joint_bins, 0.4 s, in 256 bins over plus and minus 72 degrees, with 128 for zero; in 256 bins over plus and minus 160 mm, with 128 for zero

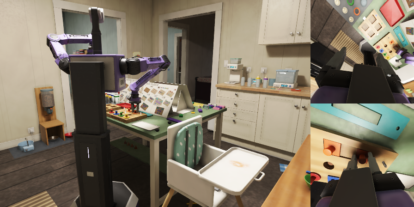R joints 100 39 44 120 -88 -61 105, 370 -160 51, 0 0 -100, -11 -99 0, 35. L joints 151 45 47 97 -13 -113 74, 475 252 461, 0 0 -100, 0 -100 0, 94. Torso joints 834. Base. Camera -1243 -643 504, 96 18 -22, 19 -98 0

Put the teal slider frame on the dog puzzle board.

136 132 132 129 141 121 108 73 128 128 128 128 128 128 128 255 127 128 128 128
